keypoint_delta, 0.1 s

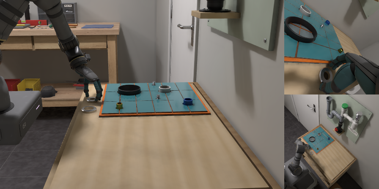R -186 371 1110, 1 100 -1, 74 -1 -67, 50, tips 13 8 104, 18 70 105, 4 71 105. Base. Camera 406, 0 31 95, 100 0 0

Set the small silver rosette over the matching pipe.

R500510500506499493492500506t500505500i500495500m500495500 B500500500
